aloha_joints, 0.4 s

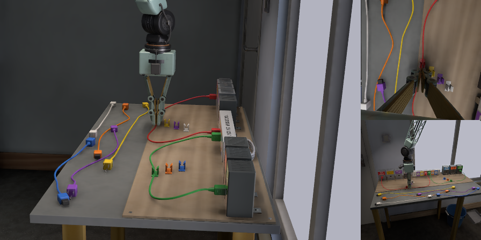R joints -50 57 95 0 28 141, 568 634 832, 0 0 -100, 100 -2 0, 2. Torso joints 222. Base. Camera 730 -1161 1330, -4 96 -27, 100 5 3
[-0.867, 0.999, 1.652, -0.003, 0.491, 2.460, 0.01, 0.222, 0.000, 0.000, 0.000]

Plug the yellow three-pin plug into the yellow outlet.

[-0.868, 1.000, 1.654, -0.003, 0.490, 2.462, 0.09, 0.222, 0.000, 0.000, 0.000]
